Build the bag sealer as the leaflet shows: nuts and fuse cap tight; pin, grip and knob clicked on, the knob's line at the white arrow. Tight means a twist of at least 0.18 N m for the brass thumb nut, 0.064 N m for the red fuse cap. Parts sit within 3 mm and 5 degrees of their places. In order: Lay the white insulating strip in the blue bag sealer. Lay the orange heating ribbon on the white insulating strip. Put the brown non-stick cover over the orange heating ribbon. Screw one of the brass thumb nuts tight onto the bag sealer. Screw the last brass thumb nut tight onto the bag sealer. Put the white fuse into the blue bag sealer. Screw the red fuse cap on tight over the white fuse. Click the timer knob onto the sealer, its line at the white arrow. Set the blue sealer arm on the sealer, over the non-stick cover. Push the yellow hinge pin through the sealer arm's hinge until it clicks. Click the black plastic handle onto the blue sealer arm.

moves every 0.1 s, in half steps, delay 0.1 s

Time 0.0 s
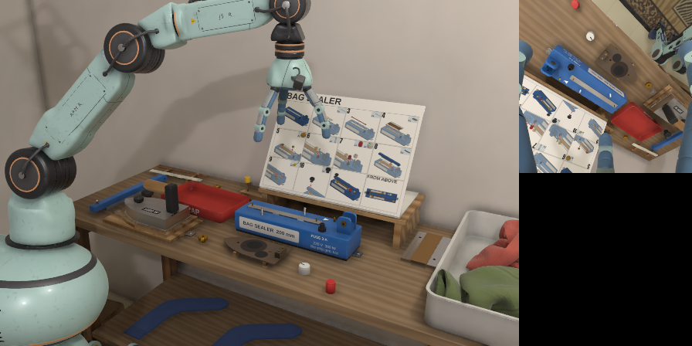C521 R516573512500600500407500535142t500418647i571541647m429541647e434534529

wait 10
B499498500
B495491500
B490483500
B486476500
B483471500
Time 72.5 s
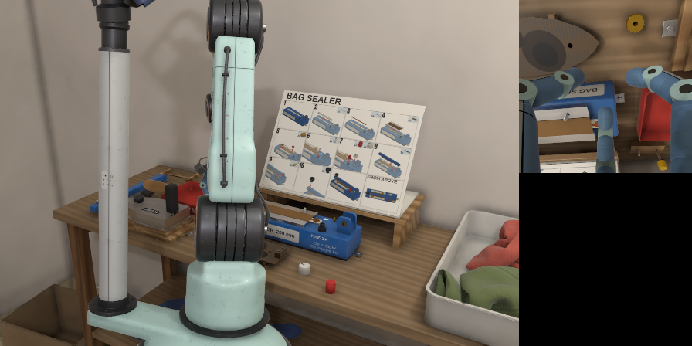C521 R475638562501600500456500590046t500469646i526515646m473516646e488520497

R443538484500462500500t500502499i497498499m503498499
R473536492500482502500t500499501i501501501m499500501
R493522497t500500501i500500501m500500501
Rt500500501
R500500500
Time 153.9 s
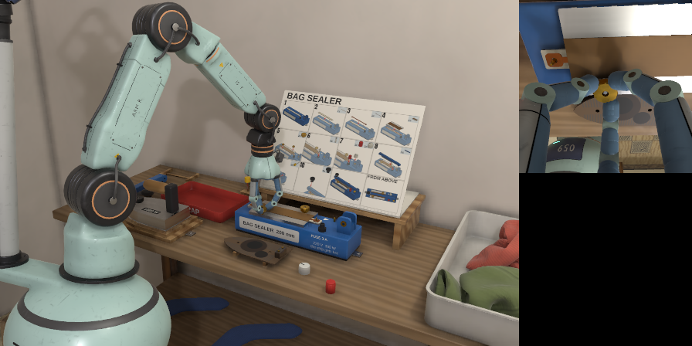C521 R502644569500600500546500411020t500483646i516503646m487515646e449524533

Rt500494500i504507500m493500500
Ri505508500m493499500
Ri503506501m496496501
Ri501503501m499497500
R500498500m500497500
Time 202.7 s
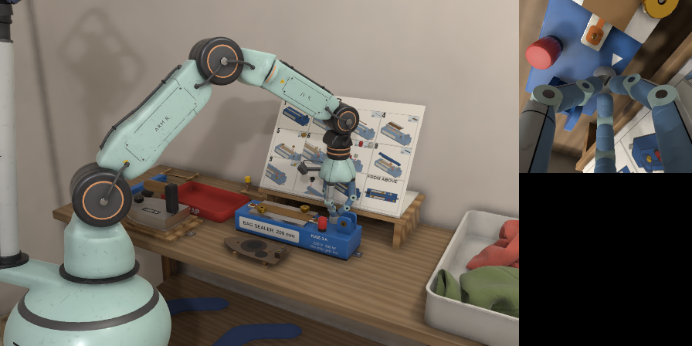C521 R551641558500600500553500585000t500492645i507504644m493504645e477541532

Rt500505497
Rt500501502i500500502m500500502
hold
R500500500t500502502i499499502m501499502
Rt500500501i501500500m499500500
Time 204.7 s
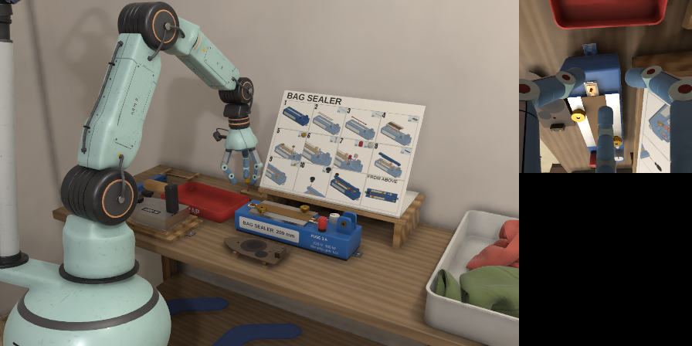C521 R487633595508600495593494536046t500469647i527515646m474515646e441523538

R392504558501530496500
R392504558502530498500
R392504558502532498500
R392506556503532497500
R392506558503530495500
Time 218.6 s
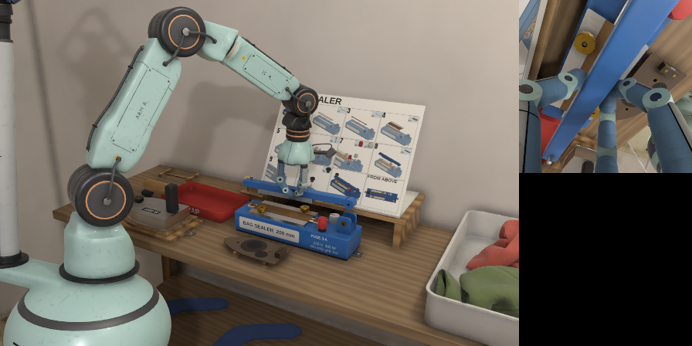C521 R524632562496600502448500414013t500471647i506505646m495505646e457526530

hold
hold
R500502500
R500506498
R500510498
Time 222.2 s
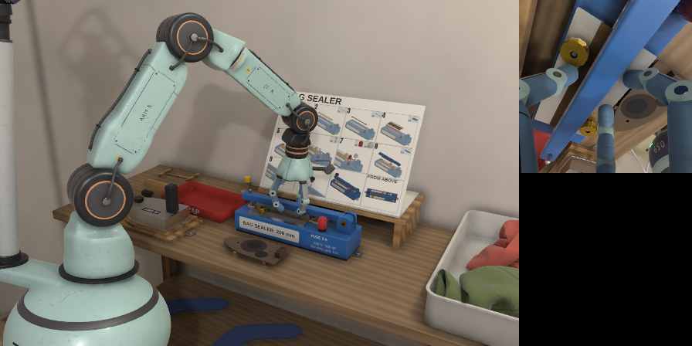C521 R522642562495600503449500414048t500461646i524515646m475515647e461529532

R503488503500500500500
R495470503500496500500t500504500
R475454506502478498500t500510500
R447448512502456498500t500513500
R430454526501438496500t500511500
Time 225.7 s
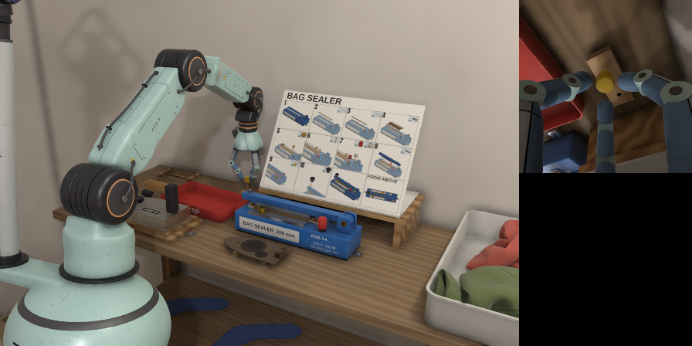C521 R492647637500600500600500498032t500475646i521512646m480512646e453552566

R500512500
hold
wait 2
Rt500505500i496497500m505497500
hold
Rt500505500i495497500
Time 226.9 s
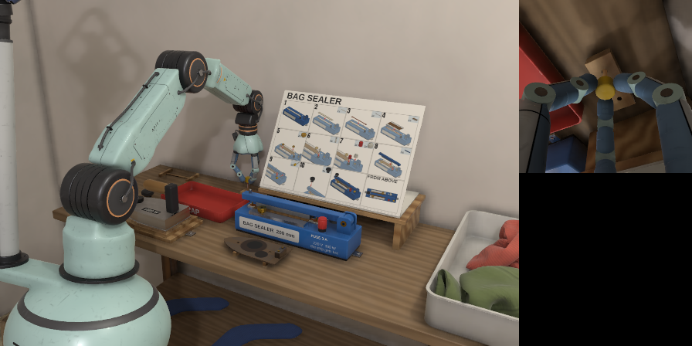C521 R492649637500600500600500498018t500483647i515509647m486508647e453553567

Rt500502499i497498498m502499499
Rt500507497i490494495m508496496
Rt500512495i485491492m511494492
Ri486492493
hold
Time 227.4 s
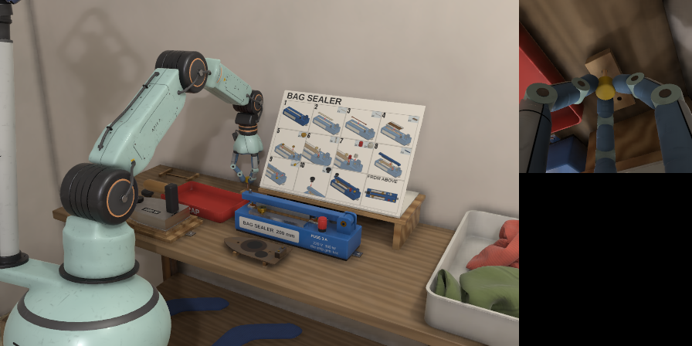C521 R492649637500600500600500498014t500484647i514509647m488507647e453553567

Rm511494494
Ri488491493
hold
hold
R500498500
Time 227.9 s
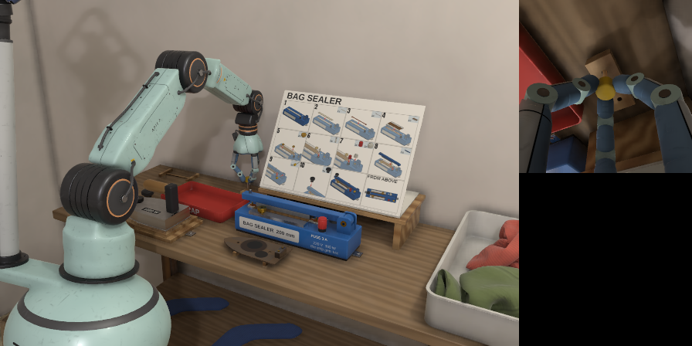C521 R492649637500600500600500498014t500484647i514509647m488507646e453553567

R500494500
R500490500
R500488500
R500484500
R500476498
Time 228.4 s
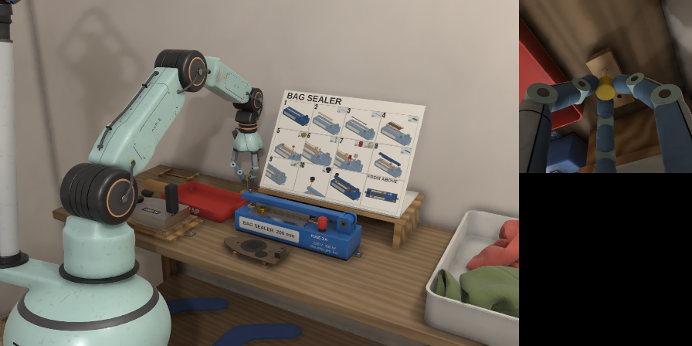C521 R492647637500600500600500498014t500484647i514509647m488507646e453552567

R500466492
R499458480502500500500
R498454457506500499500
R498452437510500498500
R499456422512500497500
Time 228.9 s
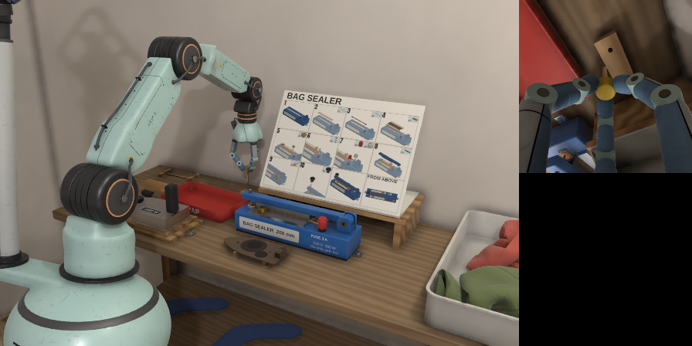C521 R491637630501600503600500498014t500484647i514509647m488507646e450544561

R501462414514500497500i487490492
R503464407515500494500i488490493
R506464400517500494500
R510466393519500494500t500511495i487489492m512493494
R517468387522500491500t500510495i488490493m510494494
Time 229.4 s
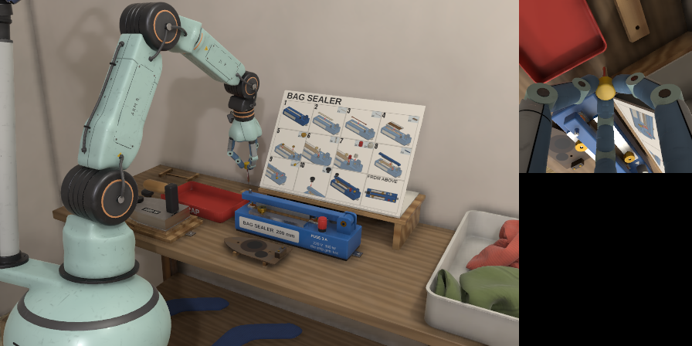C521 R492626605505598519600495498014t500484647i514508647m489507646e442524538

R525472387524500488500t500511495i487490493m511494494
R530478390525502486500t500512494i486489491m512493493
R533488404525502486500t500514493i484488490m514492492
R533494421522500487500i483488489m515492491
R533500429520500487500t500512494i486489491m512493493
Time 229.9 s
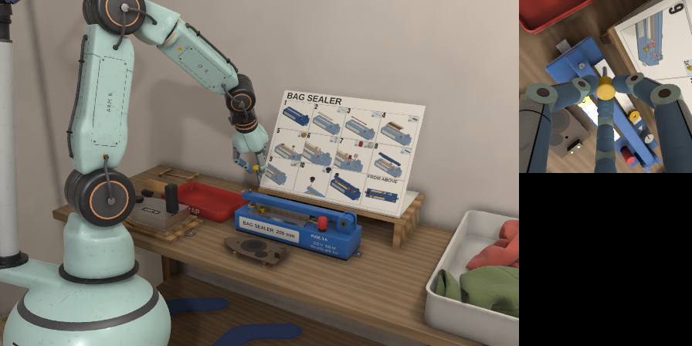C521 R499620577517589542599484494014t500484646i514508647m489506646e429513517

R532504433520500487500t500510496i488490493m509494495
R534510433522500487500
R538512432524500486500t500510495
R545516426527502484500i488491493
R547520419530502481500
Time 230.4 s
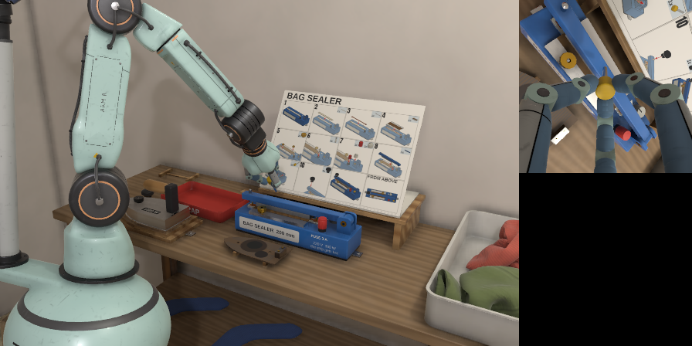C521 R509622559527575560596474489014t500484647i514508647m489506646e429513515

R548524415533502476500
R550526415535502473500
R547528419533504476500t500512495i487490492m511494494
R545530426532504476500t500513494i485489491m513493493
R542532435530502477500t500515493i483488490m514492492
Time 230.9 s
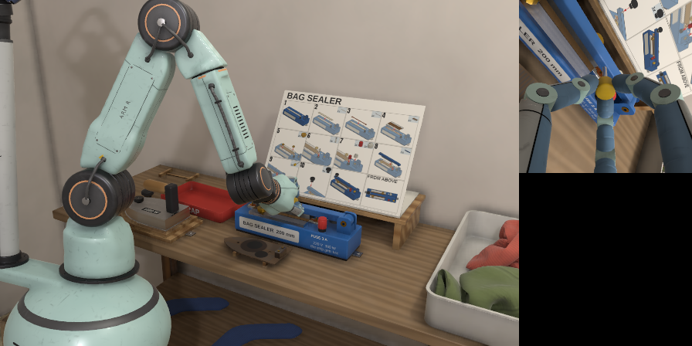C521 R522628536542546578588459476014t500484647i514508647m489506646e457520508

R542532441530502479500
R543536445530504479500t500510495i488490493m509495495
R544540451528504481500
R544542461527502482500t501511495m510494495
R546542475525502482500m509494495
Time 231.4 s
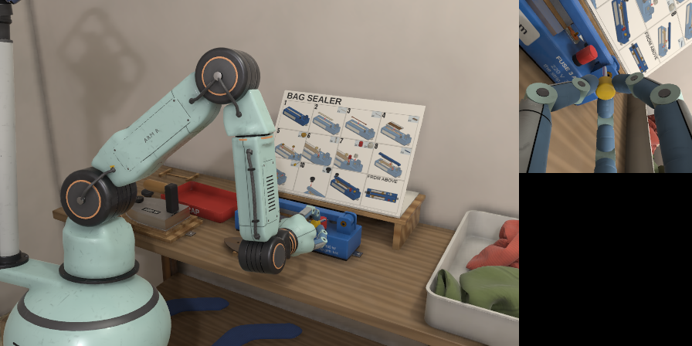C521 R534637521550514585579452462014t500484647i514508647m489506646e486542489

R538536495518502488500t501512494i486490492m511493494
R527528512509502494500t501513494i485489491m513492493
R515514513t501512495i487490492m511494494
Rt501511495i488490493m509495495
R500500500
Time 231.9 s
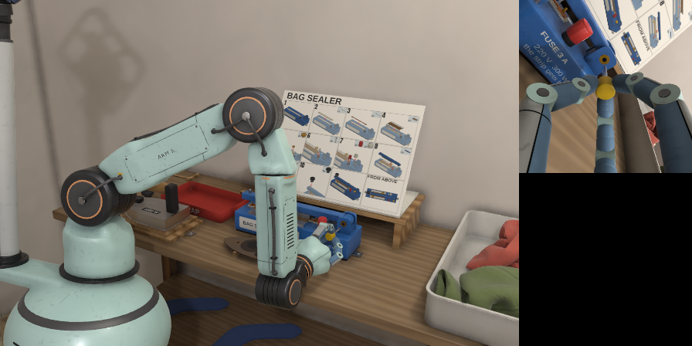C521 R542643521551500586574450456014t500484647i514508647m489506646e498559485

Rt501511495
R500500502t501511495
R507502511502500500500
R513504520
R513504520502498500500
R509502514
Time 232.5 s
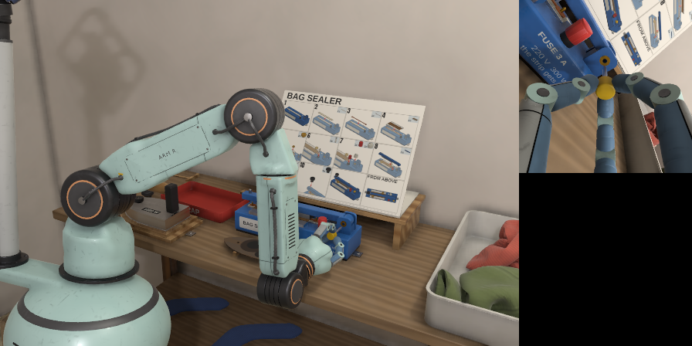C521 R544644523551499586574450455014t500484647i514508647m489506646e499560487

hold
R500500502
hold
hold
R500500502t501516492i482487489m515491491
R503500505t501520489i477484484m520488486
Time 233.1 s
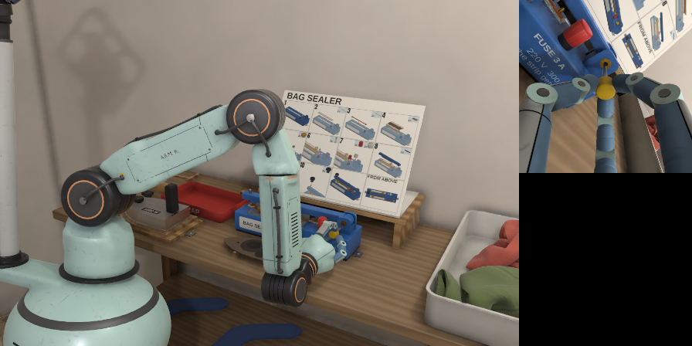C521 R545644525551499586574450455014t500484647i514508647m489506646e499561489

R506500507t501520489
R506500509t501520489m520488486
R506500509t501520489
R507500511t501521488i475483482m521487485
R507500515t501523486i473482479m524485482
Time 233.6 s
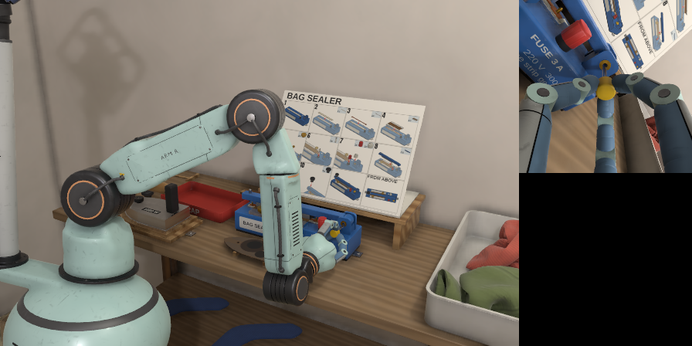C521 R546644526551499586574450455013t500485646i514508647m490506646e500561490

R500500502t501526484i469480475m527483479
Rt501526484
Rt501526484
Rt501526484i469479475
hold
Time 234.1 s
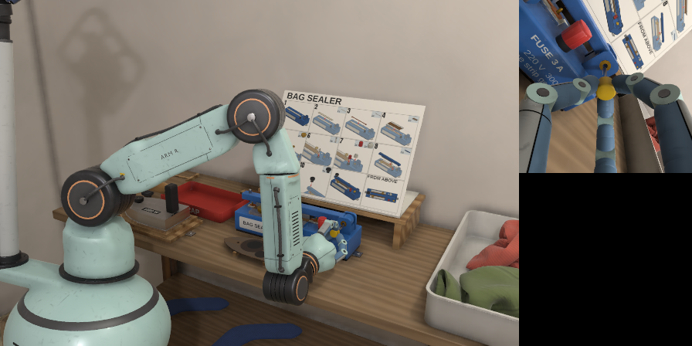C521 R546644526551499586574450455012t500485646i513508646m490506645e500561490

hold
R500500498
R499502494
R501502494t501524486i472480478m525485482
R503502495t501519490i477483484m519488488
Rt501520490
Rt501520489m519488487
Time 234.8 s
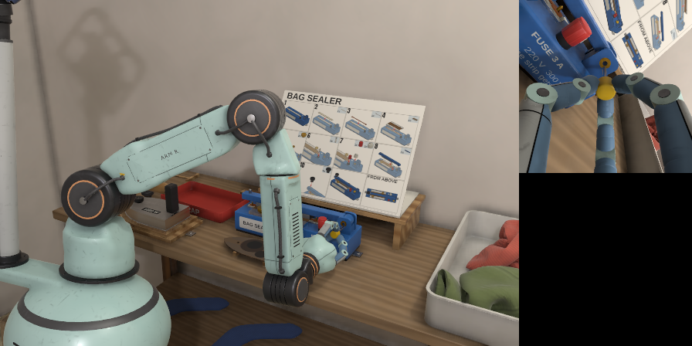C521 R546644525551499586574450455013t500485646i513508647m489506646e500561489

Rt501520489i477483483
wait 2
R500500502
R503500503
R504500507
R504500509t501520489
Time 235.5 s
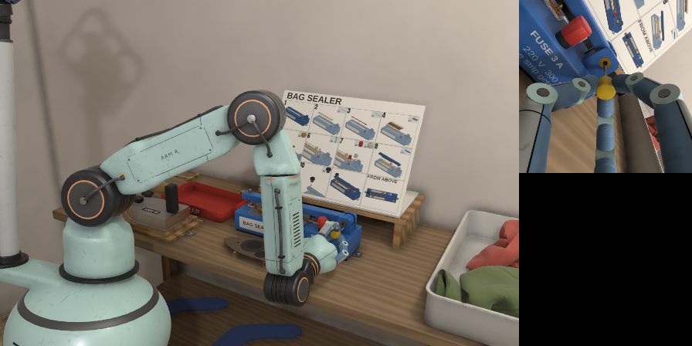C521 R546644525551499586574450455013t500484646i514508647m489506646e500562489

R507500511t501522488i475483482m520487486
R509500514t501524486i472481479m523486484
R500500500t501527483i469479474m526484479
Rt500526484i468482475m529483476
hold
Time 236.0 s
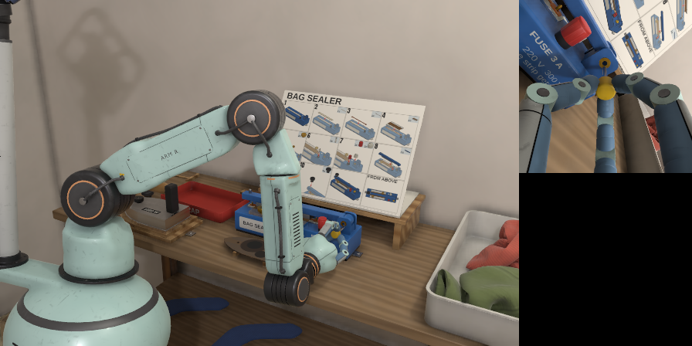C521 R546644525551499586574450455012t500485646i513508647m490506646e500562490

R500500502
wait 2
R500500498
R497500495
R495498497t500523486i471482477m527485479
R494496499t500518490i476485484m521488485
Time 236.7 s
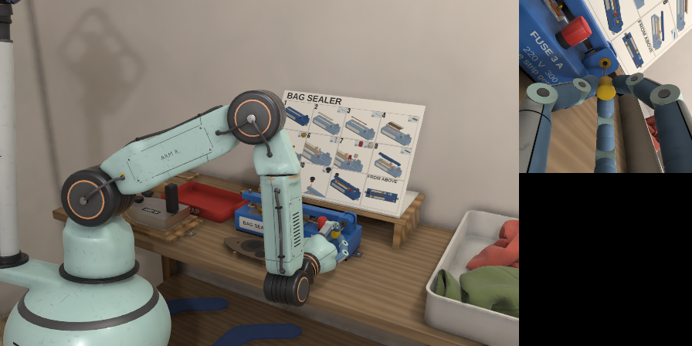C521 R546644525551499586574450455012t500485646i513508647m490506646e500561489

hold
R498500502t500519490
hold
hold
hold
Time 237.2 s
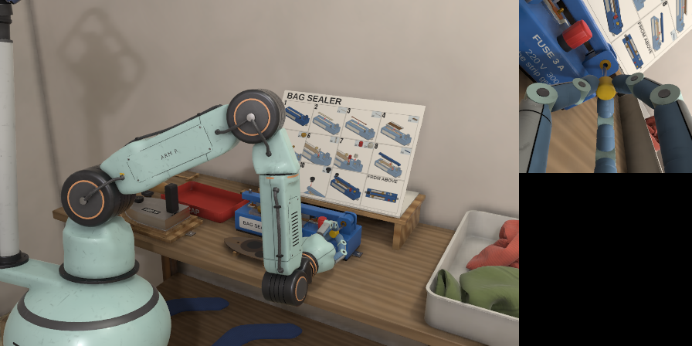C521 R545644525551499586574450455013t500484646i513508647m490506646e500561489

R500498500
R501498504
R503500505
R506500509
R506500509
R507500513t500521488i473483480m524486482
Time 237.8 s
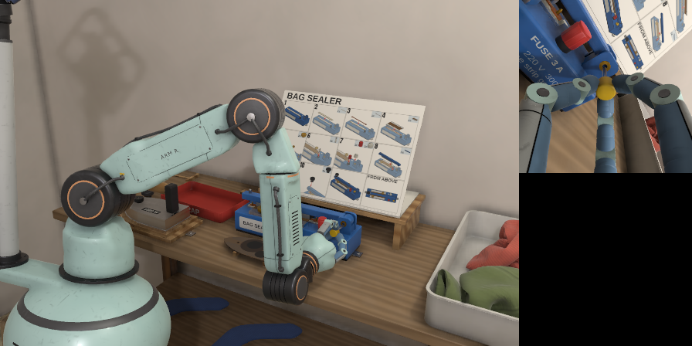C521 R546644526551499586574450455013t500485646i514508647m490506646e500561490

R510500518t500524486i471481477m526485479
R500500500t500526484i468480474m529484476
Ri468482475
hold
Rm528483477
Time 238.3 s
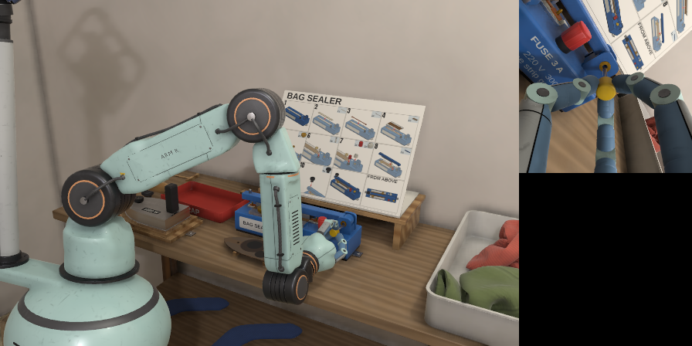C521 R546644526551499586574450456012t500485646i513508646m490506645e499561490

hold
hold
R500502498
R497502495500500498500
R501500494t500523487i471482478m527485480
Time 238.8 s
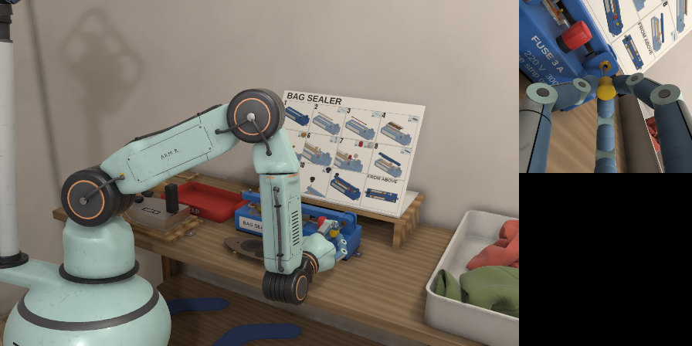C521 R545644526551499586574450455012t500485646i513508646m490506645e500561490

R503498495t500518490i477485484m521488485
hold
hold
Rt500519490
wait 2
R502500502
R505500503500500502500
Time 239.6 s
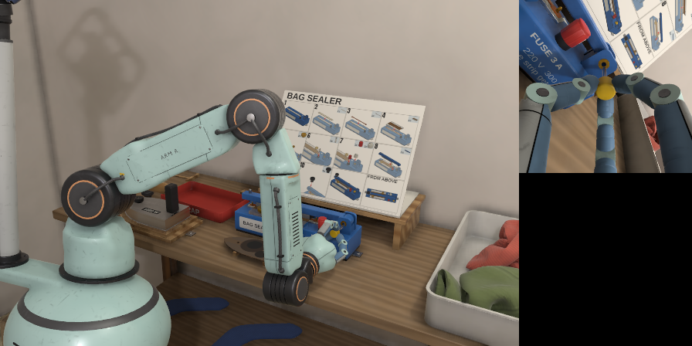C521 R546644525551499586574449456013t500484646i514508647m490506645e500561489

R505500505
R504500509
R507500511t500520489i475485482m523487483
R509500514t500523488i472483480m526486481
R500500500t500526484i468481475m529484476
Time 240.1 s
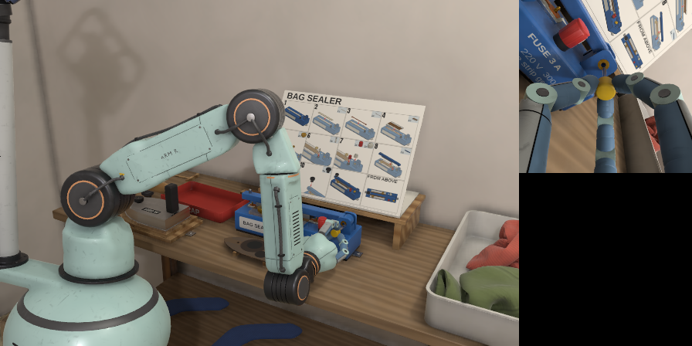C521 R546644526551499586574450455012t500484646i514508646m490506645e500561490

hold
hold
R500500502
hold
hold
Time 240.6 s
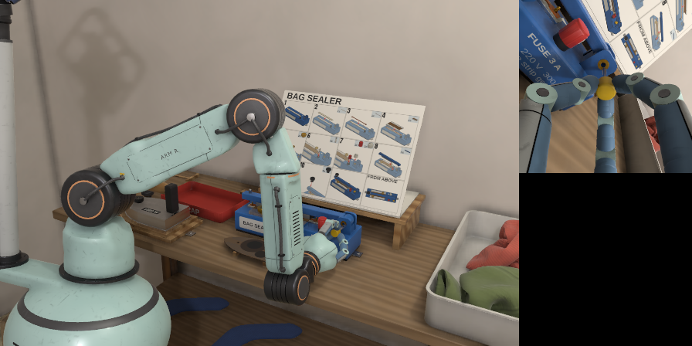C521 R546644526551499586574450455012t500485646i513508646m490506645e500561490

R500500498
R497500495
R495504495t500523487i470483478m526485480
R494506499t500519491i476486484m521488486
hold
Rt500519490m521488485
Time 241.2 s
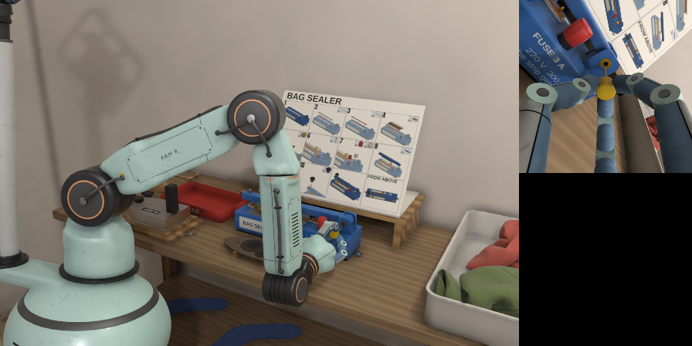C521 R545644525551499586574450455013t500484646i513508647m490506645e500561489

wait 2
R502502502
R503502505
R504502507
R504500509
R507500511t500520488i475484482m523487483
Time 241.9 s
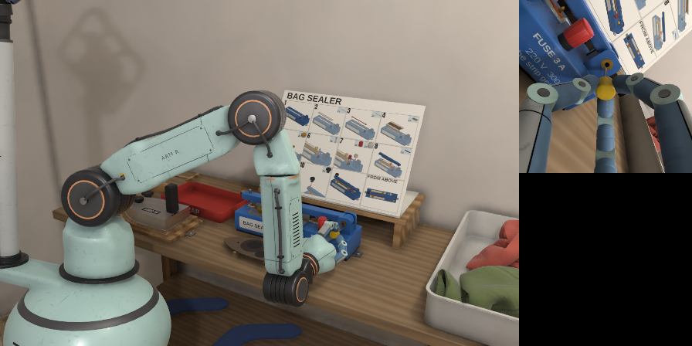C521 R546645526551499586574450455013t500484647i513508647m490506645e500562490

R509500514t500523487i472483480m526486481
R500500500t500525485i469481476m528484478
Ri469482476m527484478
hold
hold
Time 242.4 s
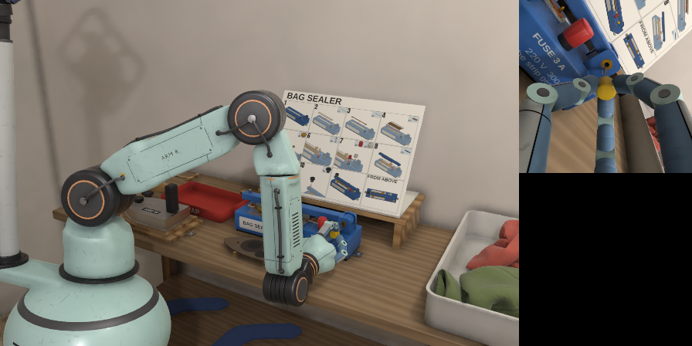C521 R546645526551499586574450455012t500485646i513508647m490506645e500562490

hold
hold
R497500495t500526484i468481474m529483476
R493500487
R490500482t500521489i474484482m523487483
R490500482t500519490i476485484m521488485
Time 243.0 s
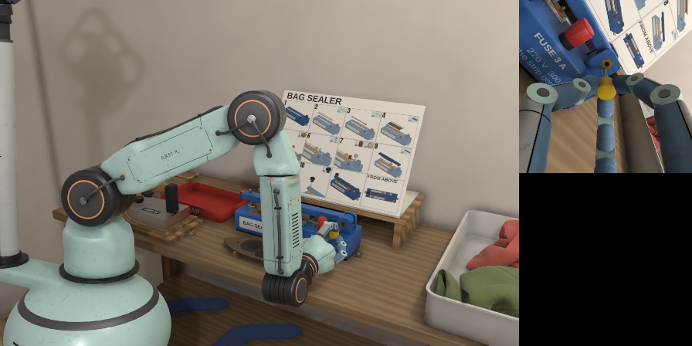C521 R545645525551499586574450455012t500485646i513508647m490506645e500562489

R493500489
hold
hold
R506498507502500500500
R509498512503500497500
